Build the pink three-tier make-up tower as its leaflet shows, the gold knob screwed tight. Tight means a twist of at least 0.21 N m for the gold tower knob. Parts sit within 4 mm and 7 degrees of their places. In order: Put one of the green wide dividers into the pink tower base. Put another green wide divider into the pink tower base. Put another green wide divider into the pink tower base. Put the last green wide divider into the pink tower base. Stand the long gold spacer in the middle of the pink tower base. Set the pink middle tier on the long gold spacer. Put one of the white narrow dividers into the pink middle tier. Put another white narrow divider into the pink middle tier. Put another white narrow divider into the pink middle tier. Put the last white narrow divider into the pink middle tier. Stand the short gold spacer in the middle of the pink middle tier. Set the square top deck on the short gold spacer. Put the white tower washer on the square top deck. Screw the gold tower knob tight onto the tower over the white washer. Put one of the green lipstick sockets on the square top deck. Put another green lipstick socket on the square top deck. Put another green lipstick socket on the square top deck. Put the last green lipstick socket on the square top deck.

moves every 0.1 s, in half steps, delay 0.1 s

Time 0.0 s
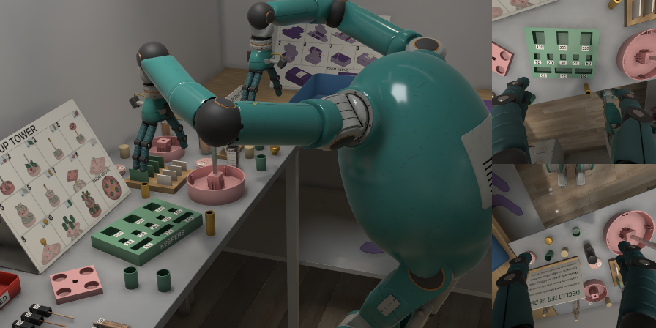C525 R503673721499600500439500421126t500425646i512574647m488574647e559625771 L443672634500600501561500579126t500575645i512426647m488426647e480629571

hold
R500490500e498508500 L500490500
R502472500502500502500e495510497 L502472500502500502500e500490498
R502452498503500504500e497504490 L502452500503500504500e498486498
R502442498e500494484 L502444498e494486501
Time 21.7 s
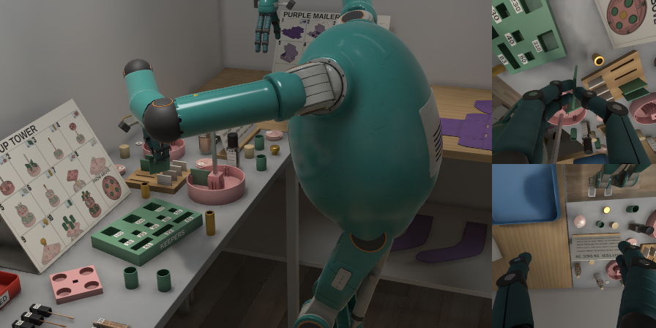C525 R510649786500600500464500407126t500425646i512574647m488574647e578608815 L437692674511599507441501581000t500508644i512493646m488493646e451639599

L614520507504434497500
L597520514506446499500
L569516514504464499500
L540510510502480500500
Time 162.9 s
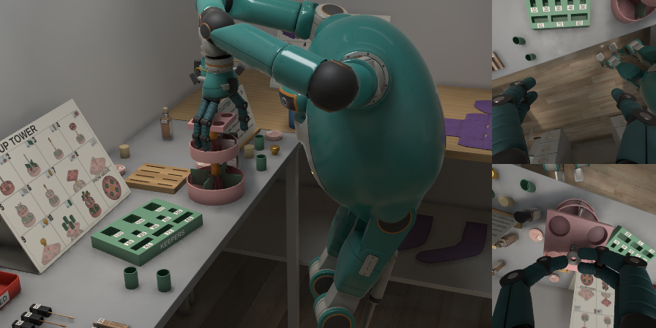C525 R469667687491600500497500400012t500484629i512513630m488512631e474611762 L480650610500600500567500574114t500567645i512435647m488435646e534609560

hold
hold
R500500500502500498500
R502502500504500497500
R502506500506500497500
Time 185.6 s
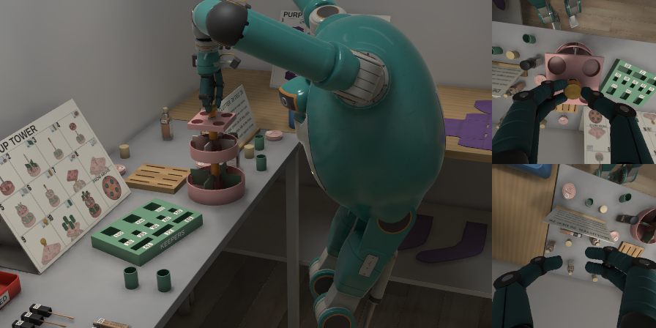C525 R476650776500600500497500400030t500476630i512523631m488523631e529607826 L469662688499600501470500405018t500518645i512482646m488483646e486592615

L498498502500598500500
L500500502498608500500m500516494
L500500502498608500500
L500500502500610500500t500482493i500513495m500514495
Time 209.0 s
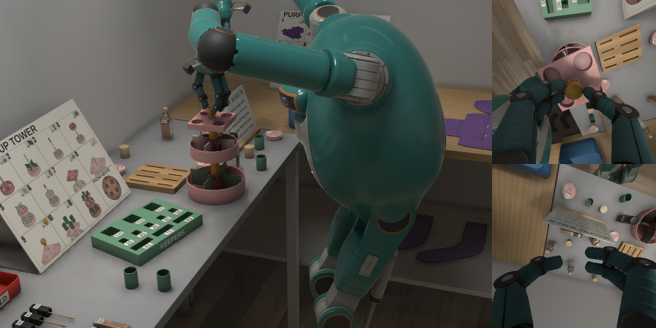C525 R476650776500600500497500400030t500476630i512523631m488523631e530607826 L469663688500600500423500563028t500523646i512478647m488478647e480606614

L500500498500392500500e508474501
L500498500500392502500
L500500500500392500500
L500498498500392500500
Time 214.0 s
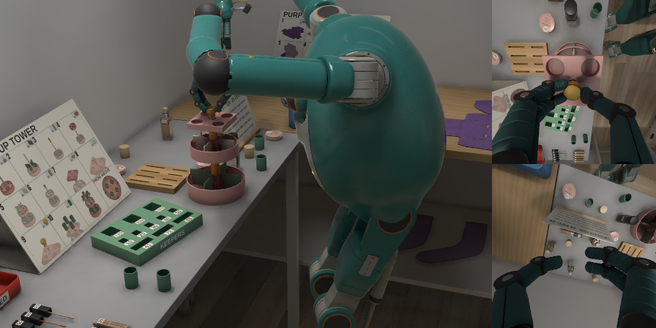C525 R476650776500600500497500400030t500476630i512523631m488523631e530607826 L470663688499600500591501460017t500517644i512483646m488482646e477618614

L498514498500536500500
L498514498498536498500
L498500500500492500500
hold
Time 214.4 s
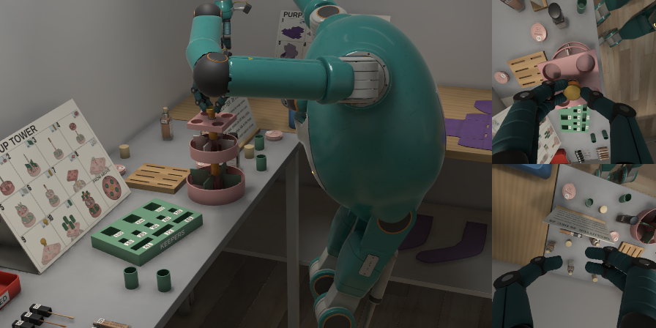C525 R476650776500600500497500400030t500476630i512523631m488523631e530607826 L470663688499600500578501437017t500517644i512483646m488482646e477619614

hold
hold
hold
Lt500483493i500514495m500515495
Lt500496499i500503499m500504499
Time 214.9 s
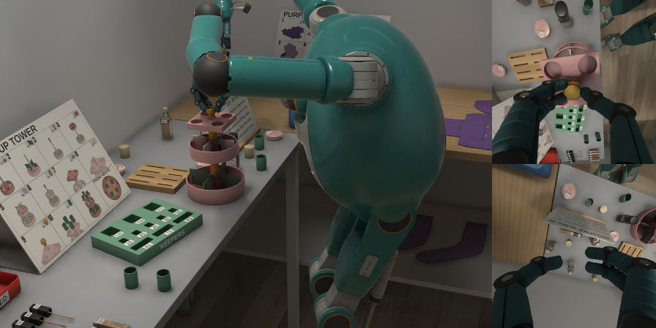C525 R476650776500600500497500400030t500476630i512523631m488523631e530607826 L470663688498600501584502445018t500517645i512483646m488482646e477619614

Lt500501500i500499500m500499500
Lt500502500i500498500m500498500
Lt500503500i500497500m500497500
Lt500505500i500494500m500495500
Lt500511500i500489500m500490500
L500502500t500509500i500491500m500492500
Lt500506500m500495500
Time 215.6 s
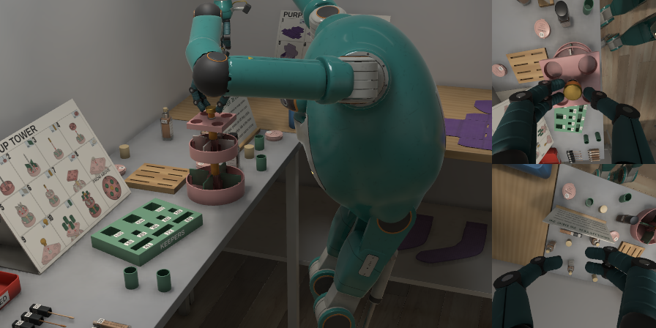C525 R476650776500600500497500400030t500476630i512523631m488523631e530607826 L470663688498600501584502445031t500524645i512477646m488476647e477619614

Li500498500
L500494500
L500474500
L503456504e507458505
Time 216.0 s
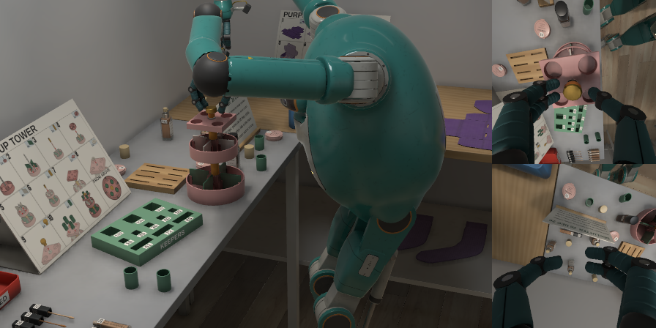C525 R476650776500600500497500400030t500476630i512523631m488523631e530607826 L470663688498600501584502445042t500530645i512471646m488471647e477619614

L509452517e508444515
L518466536500498498500e503458534
L527498561500496498500
L534526580499496496500
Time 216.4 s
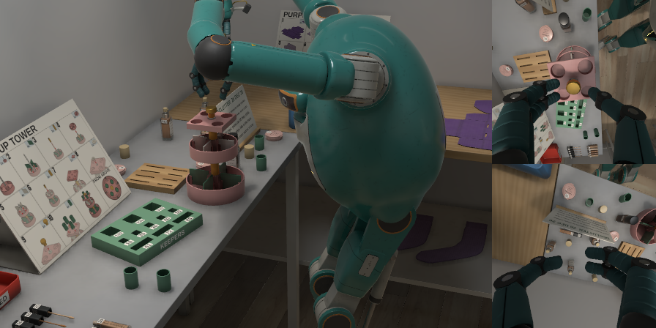C525 R476650776500600500497500400030t500476630i512523631m488523631e530607826 L472654691499600501584502446042t500530645i512471646m488471647e478610618

L542544591501494494500
L546548594503494493500
L551552596503494495500
L553554595
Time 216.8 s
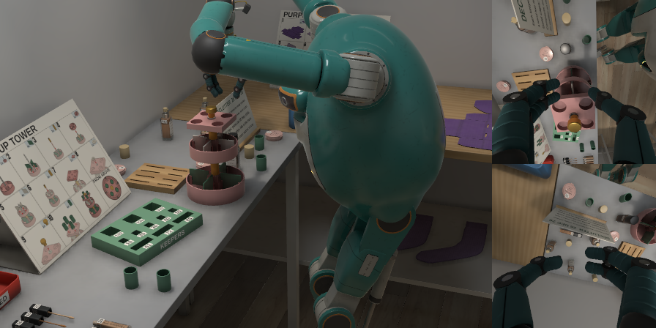C525 R476650776500600500497500400030t500476630i512523631m488523631e530607826 L481662710503600501586498449042t500530645i512471646m488471647e475613635

L552560593500496502500
L548566588501496506500
L541576585501496506500
L533582582501498504500
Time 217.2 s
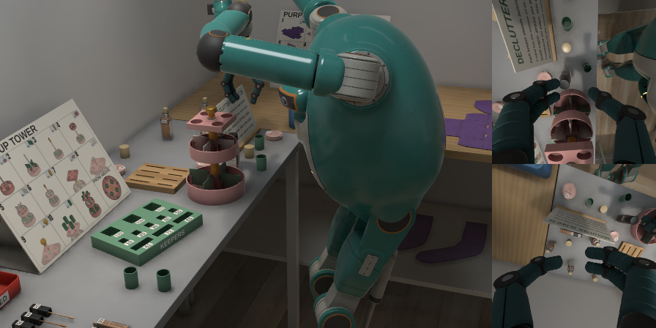C525 R476650776500600500497500400030t500476630i512523631m488523631e530607826 L491675730502600501588499452042t500530645i512471646m488471647e477618656

L528586579500498502500
L523586575
L519584570500500500500
L515576562
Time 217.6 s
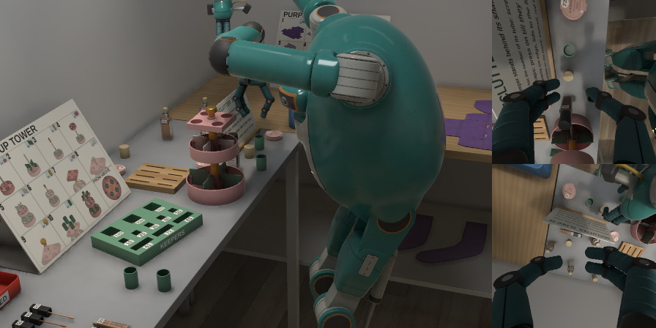C525 R476650776500600500497500400030t500476630i512523631m488523631e530607826 L498693747500600500589500454042t500530645i512471646m488471647e483628674

L511556549
L509536533
L504518516
L501508504
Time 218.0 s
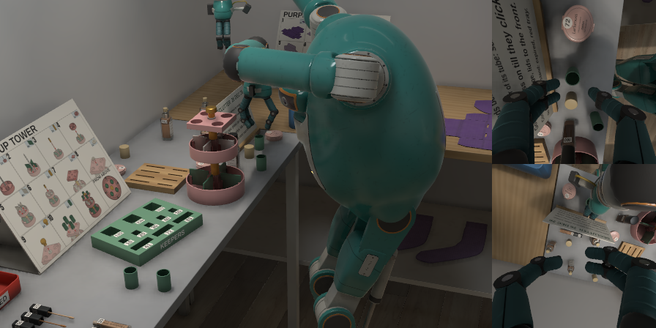C525 R476650776500600500497500400030t500476630i512523631m488523631e530607826 L500705758500600500588499453042t500530645i512471646m488471647e491635685

hold
hold
hold
L498514502
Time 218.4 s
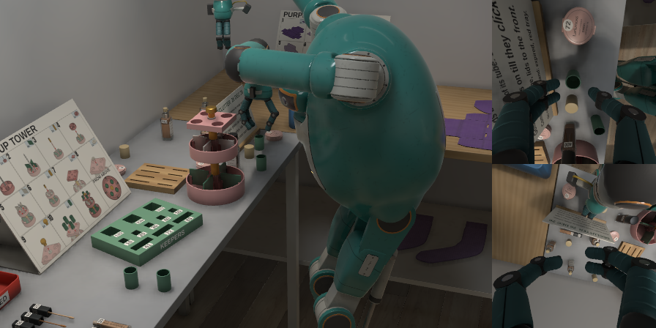C525 R476650776500600500497500400030t500476630i512523631m488523631e530607826 L501706758500600500588500453042t500530645i512471646m488471647e491636685

L498530502
L500538502
L500536500
L500532500
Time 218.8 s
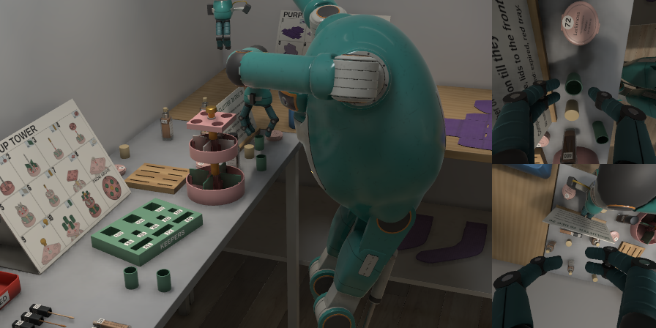C525 R476650776500600500497500400030t500476630i512523631m488523631e530607826 L500712759500600500589500453042t500530645i512471646m488471647e492639686

L500526500
L500514500
L500504500
hold
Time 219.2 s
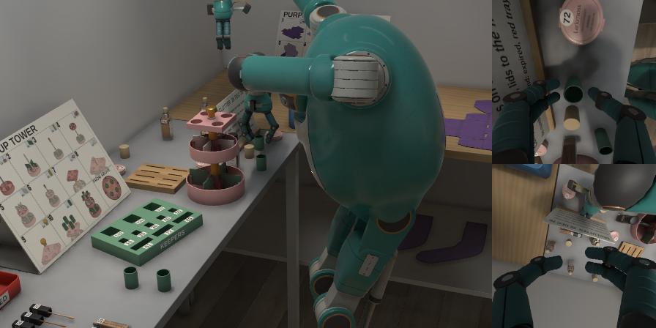C525 R476650776500600500497500400030t500476630i512523631m488523631e530607826 L500717759500600500588500453042t500530645i512471646m488471647e493642686

hold
hold
hold
L500502498
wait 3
Lt500496500i500505500m500506499
hold
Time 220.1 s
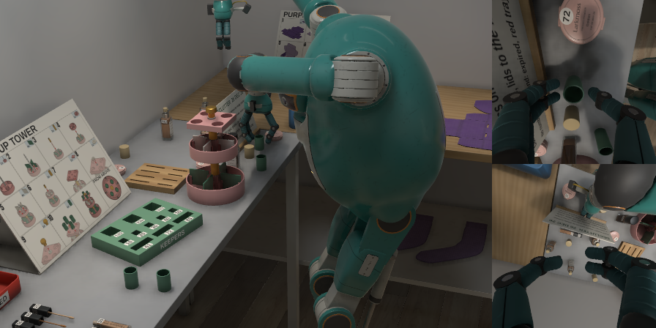C525 R476650776500600500497500400030t500476630i512523631m488523631e530607826 L500717758500600500589500453042t500530645i512471646m488471647e492642686

Lm500505500
Lt500496500i500505500m500504500
Lt500496500i500505500m500504500
Lm500505500
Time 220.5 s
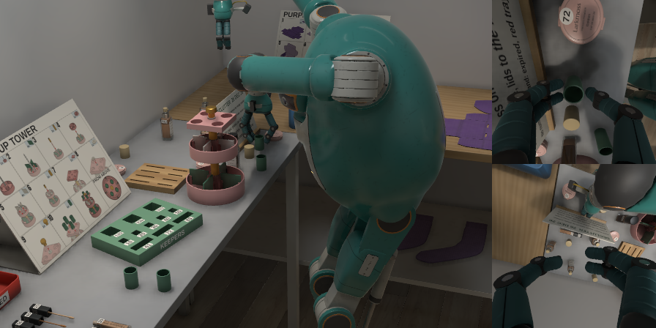C525 R476650776500600500497500400030t500476630i512523631m488523631e530607826 L500717758500600500589500453031t500525645i512477646m488477646e492642686

Lt500496500i500505500m500504500
Lt500496500i500505500m500504500
Lt500499500i500505500m500504500
Lt500501500i500499500m500505500
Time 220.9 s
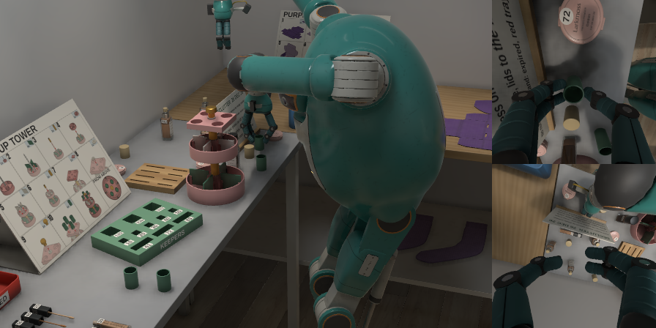C525 R476650776500600500497500400030t500476630i512523631m488523631e530607826 L500717758500600500589500453024t500522645i512481647m488481646e492642686

Lt500497499i500502499m500501499
Lt500491498i500506498m500503499
Lt500487496i500509497m500506498
Lt500490497i500508498m500506498
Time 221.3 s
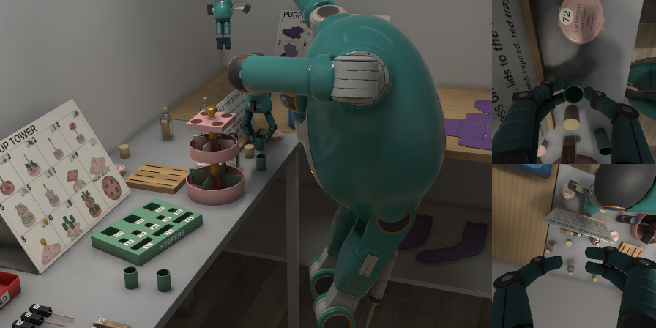C525 R476650776500600500497500400030t500476630i512523631m488523631e530607826 L500717758500600500589500453022t500521645i512481647m488482646e492642686

L500486500m500507498
L500462498i500509497
L499434492500498500500
L498412484500496500500t500491497
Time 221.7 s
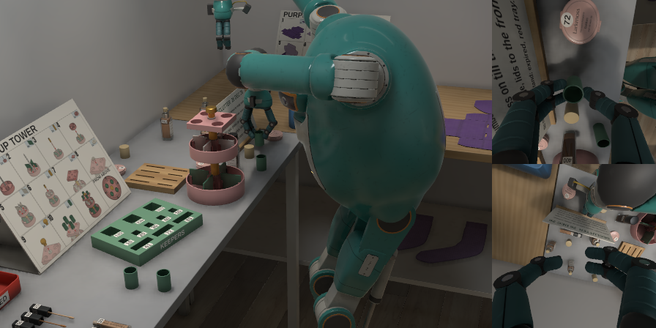C525 R476650776500600500497500400030t500476630i512523631m488523631e530607826 L500712758500600500589500454022t500521645i512481647m488483646e492640685

L494398471500492500500
L487394453500488500500t500490496i500509497m500508497
L480402436500484498500t500488496i500510497m500509497
L470414422500480498500i500511497
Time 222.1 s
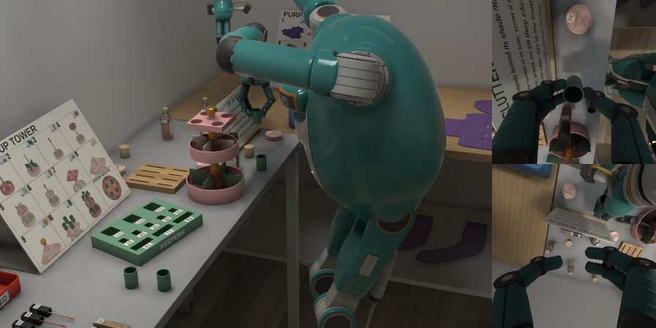C525 R476650776500600500497500400030t500476630i512523631m488523631e530607826 L498690750500600501592501460021t500521645i512481647m488483646e486628678

L461426413497476496500
L454434408497476494500
L446436411497482494500
L441432418497488494500
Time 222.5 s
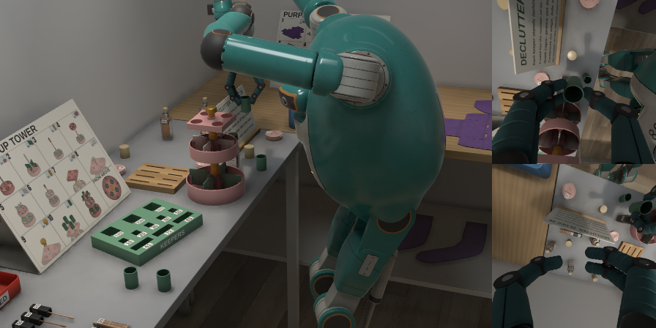C525 R476650776500600500497500400030t500476630i512523631m488523631e530607826 L490674731502600501597498475021t500520645i512482647m488483646e478619660

L439432418502488498500
L440438412511482504500
L438456410509478507500
L436474412499476504500
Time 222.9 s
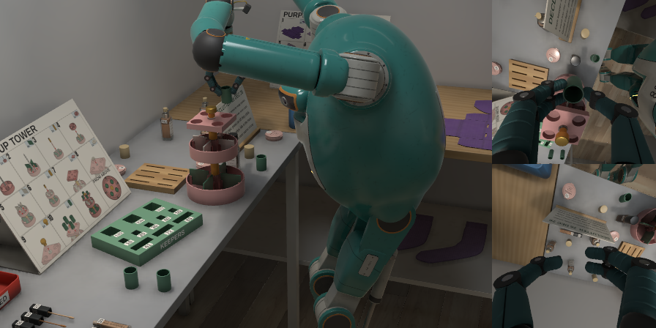C525 R476650776500600500497500400030t500476630i512523631m488523631e530607826 L477660713501600506599500486021t500520645i512482647m488483646e476613639

L443492430490480501500
L458504452490488500500
L475508471
L487506484496500501500
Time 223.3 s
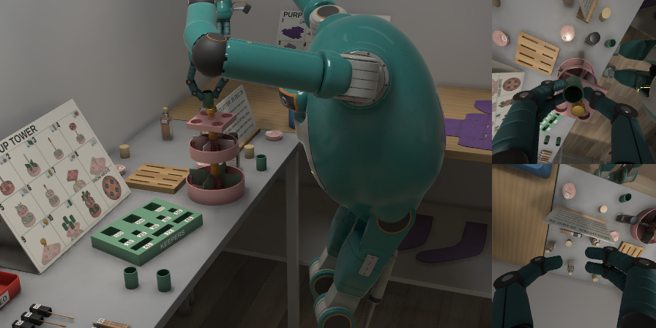C525 R476650776500600500497500400030t500476630i512523631m488523631e530607826 L466659700500600501600500498021t500520645i512482647m488483646e476612626

hold
hold
L500500500
hold
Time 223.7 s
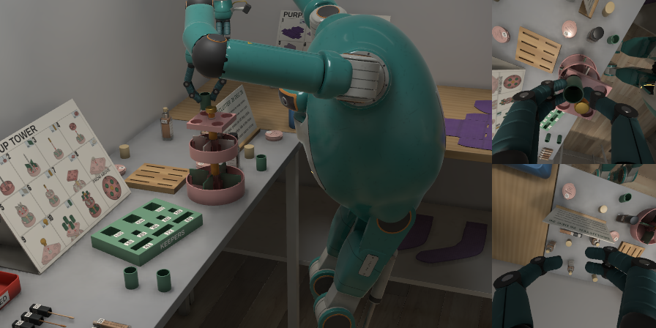C525 R476650776500600500497500400030t500476630i512523631m488523631e530607826 L465660698500600500600500498021t500520645i512482647m488483646e476612625

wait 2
L500502500
L500508498502500500500
L501510496504500501500
L501510496
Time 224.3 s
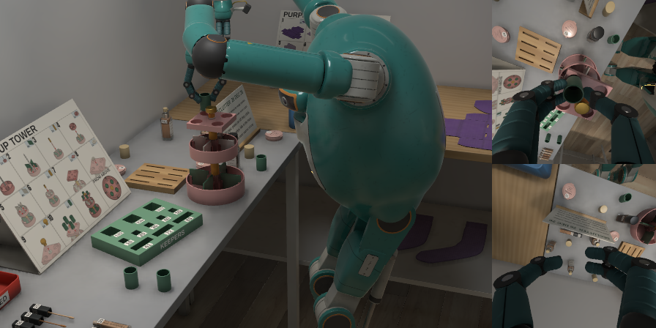C525 R476650776500600500497500400030t500476630i512523631m488523631e530607826 L465660698500600500600500498021t500520645i512482647m488483646e476613625

L499510496502500502500
L500512498
L500512500
L500512500e500500498
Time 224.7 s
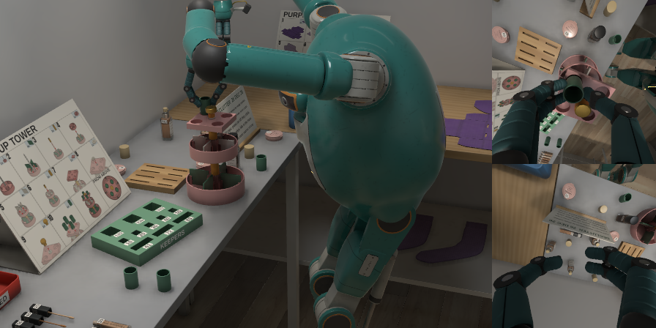C525 R476650776500600500497500400030t500476630i512523631m488523631e530607826 L465663697499600502600501498021t500520645i512482647m488483646e476614623

L500512500
L500512500
L500510500
hold
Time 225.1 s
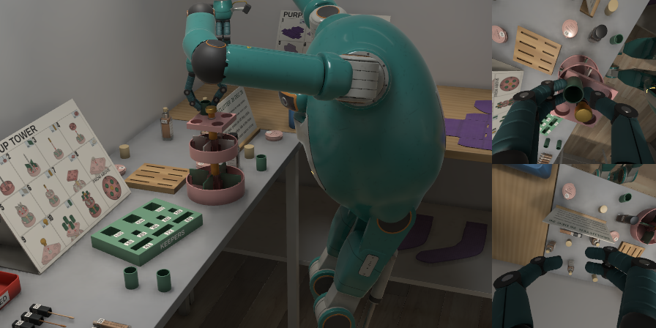C525 R476650776500600500497500400030t500476630i512523631m488523631e530607826 L465665697499600502600501498021t500520645i512482647m488483646e476615622

hold
Lt500491497i500508497m500507498
Lt500497499i500503499m500502499
Lt500501500i500499500m500499500
Lt500502500i500498500m500498500
Lt500503500i500497500m500497500
Lt500504500i500496500m500496500
Lt500509500i500491500m500490500
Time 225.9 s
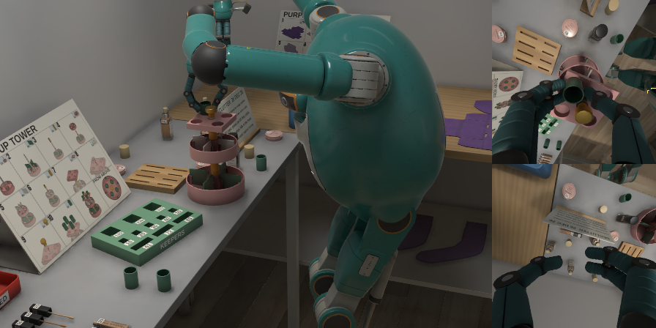C525 R476650776500600500497500400030t500476630i512523631m488523631e530607826 L465666697499600502600501498027t500523645i512479647m488481646e476615622

Lt500506500
hold
hold
L500496500
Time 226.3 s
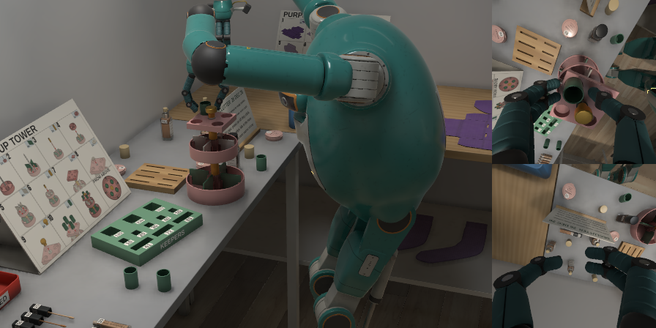C525 R476650776500600500497500400030t500476630i512523631m488523631e530607826 L465666697499600502600501498041t500530645i512471647m488472646e476615622

L500476500
L500452502
L509434509502508498500
L519432519503520495500
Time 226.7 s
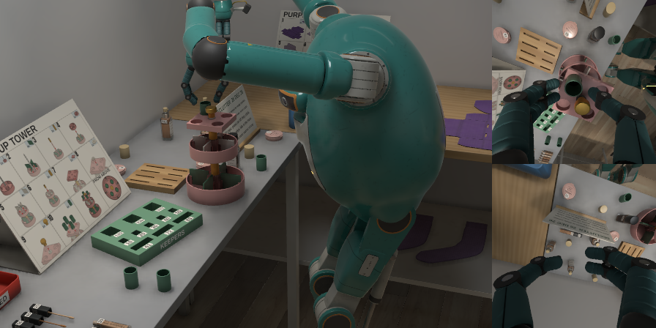C525 R476650776500600500497500400030t500476630i512523631m488523631e530607826 L466659698499600502600501497042t500530645i512471647m488471646e476613623

L528454528503538493500
L540484535505550491500
L558510538506548489500
L577530539509542493500
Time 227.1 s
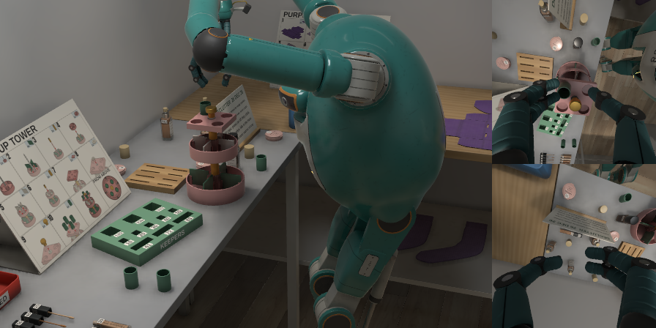C525 R476650776500600500497500400030t500476630i512523631m488523631e530607826 L473651704505600505595496469042t500530645i512471647m488471646e477610628

L585554542511544504500
L585574540511546517500e492530526
L574594537504540516500e494534539
L560606535498530510500
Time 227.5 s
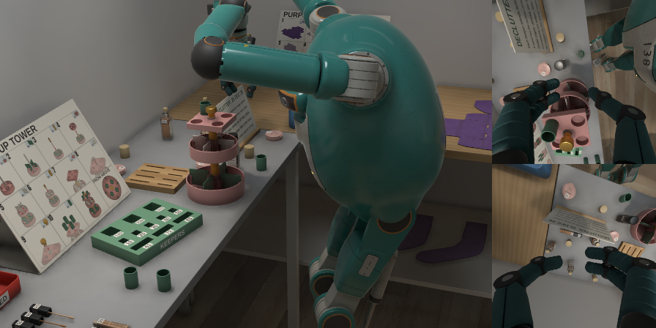C525 R476650776500600500497500400030t500476630i512523631m488523631e530607826 L491664712502600510580504440042t500530645i512471647m488471646e475616633

L547614533493522505500
L537618529490516501500
L526614524490512500500
L517606518492508499500
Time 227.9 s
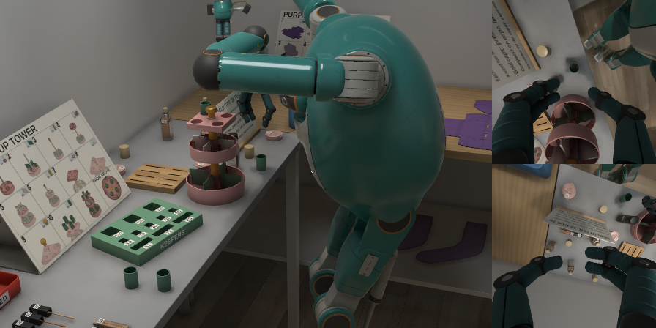C525 R476650776500600500497500400030t500476630i512523631m488523631e530607826 L500689719500600503570502428042t500530645i512471647m488471646e474627646

L508586511
L501560504498502500500
L498532502
L500512500
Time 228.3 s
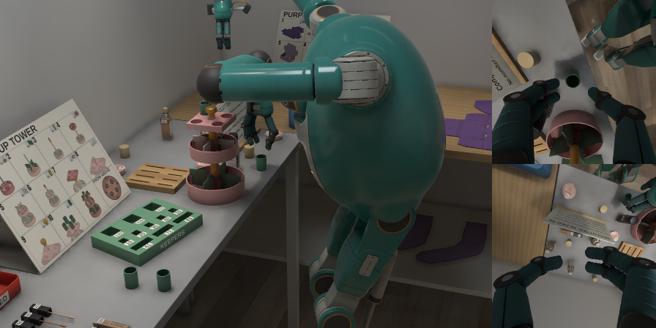C525 R476650776500600500497500400030t500476630i512523631m488523631e530607826 L501705721500600499567499426042t500530645i512471647m488471646e475637652

hold
hold
L500500500
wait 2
L498516500
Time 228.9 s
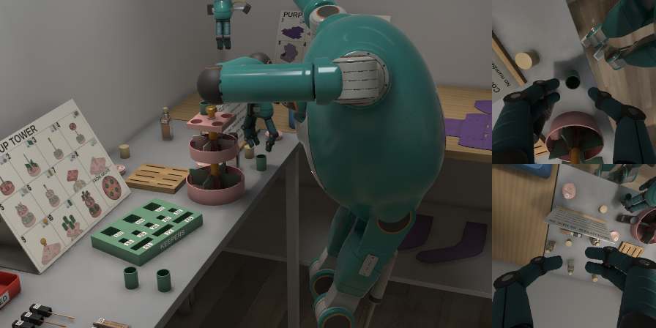C525 R476650776500600500497500400030t500476630i512523631m488523631e530607826 L501706721500600500567500426042t500530645i512471647m488471646e475638652

L498532500
L500538500
L500536500
L500532500
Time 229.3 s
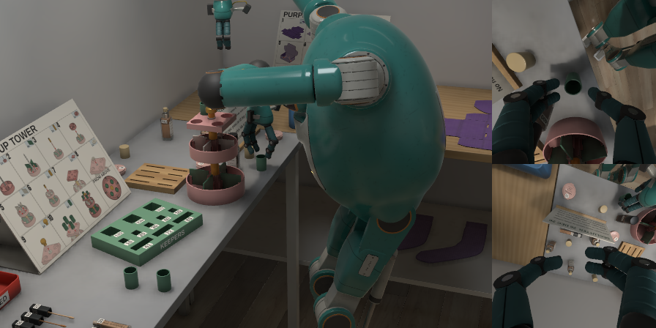C525 R476650776500600500497500400030t500476630i512523631m488523631e530607826 L501712721500600500567499426042t500530645i512471647m488471646e476641652

L500526500
L500516500
hold
hold
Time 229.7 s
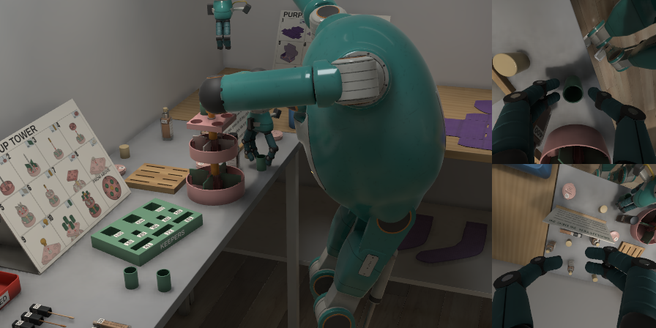C525 R476650776500600500497500400030t500476630i512523631m488523631e530607826 L501717721500600500567500426042t500530645i512471647m488471646e476644652

hold
Lt500496500i500506499m500505500
hold
Lt500496500i500505500
Lt500496500i500505500m500505500
Lt500496500i500504500m500505500
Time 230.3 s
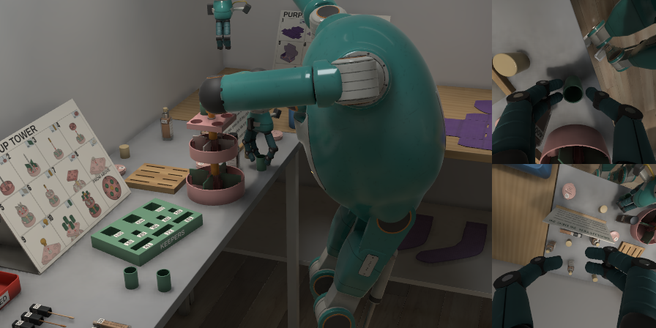C525 R476650776500600500497500400030t500476630i512523631m488523631e530607826 L501717721500600500567500426033t500526645i512476646m488476646e476644652

Lt500496500i500505500
Lt500496500i500505500m500505500
Lt500496500i500504500m500505500
Lt500501500i500499500
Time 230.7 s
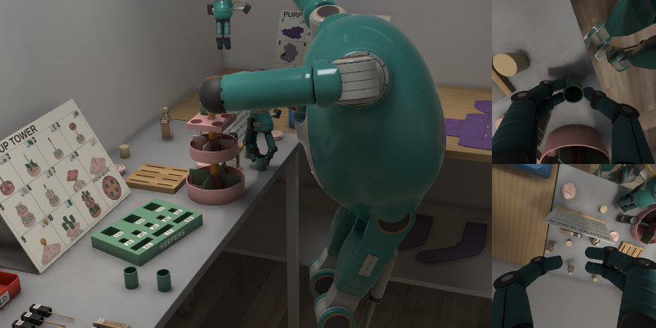C525 R476650776500600500497500400030t500476630i512523631m488523631e530607826 L501717721500600500567500426024t500522645i512480647m488481646e476644652

Lt500500501i500501500m500501500
Lt500495499i500504499m500503499
Lt500489497i500508498m500506498
hold
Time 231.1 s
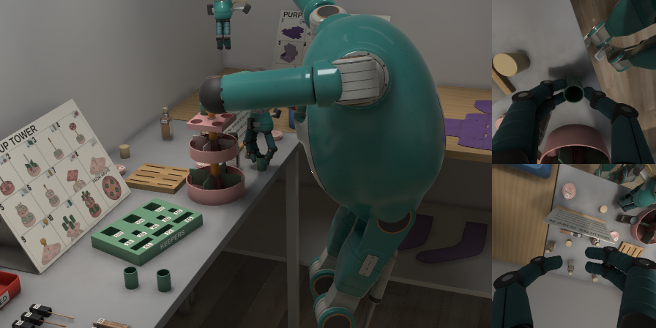C525 R476650776500600500497500400030t500476630i512523631m488523631e530607826 L501717721500600500567500426023t500522646i512481647m488482647e476644652

Li500508498m500507498
L500486500t500491497
L500458498i500509498m500508498
L499428496t500490496i500509497
